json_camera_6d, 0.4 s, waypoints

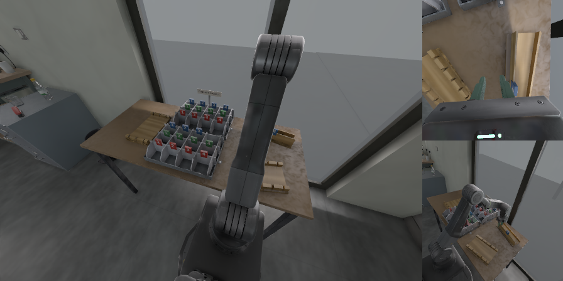R 307 -98 831, -1 70 72, 47 -63 62, 31. Base. Head 19 46. Camera 691, 0 -69 -72
{"arm": {"position": [0.307, -0.098, 0.831], "rotation": [-0.884, -0.341, 0.318, 0.467, -0.631, 0.620], "gripper": 0.031}, "base": [0.000, 0.000, 0.000], "head": [0.332, 0.803]}

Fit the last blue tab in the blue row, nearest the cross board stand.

{"arm": {"position": [0.393, -0.109, 0.856], "rotation": [-0.862, -0.366, 0.351, 0.508, -0.621, 0.597], "gripper": 0.031}, "base": [0.000, 0.000, 0.000], "head": [0.331, 0.803]}
